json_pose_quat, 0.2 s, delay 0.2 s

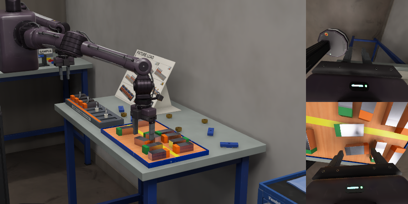R 391 -666 51, 0 0 -100, 25 -97 0, 87. L 394 319 89, 0 0 -100, 100 0 0, 29. Base. Camera -495 -2339 744, 47 84 -28, 87 -49 0
{"right": {"position": [0.391, -0.666, 0.051], "rotation": [0.001, -0.992, -0.126, -0.002], "gripper": 0.087}, "left": {"position": [0.394, 0.319, 0.089], "rotation": [0.000, 0.706, 0.708, -0.001], "gripper": 0.029}, "base": [0.000, 0.000, 0.000]}

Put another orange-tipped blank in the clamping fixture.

{"right": {"position": [0.390, -0.666, 0.030]}}
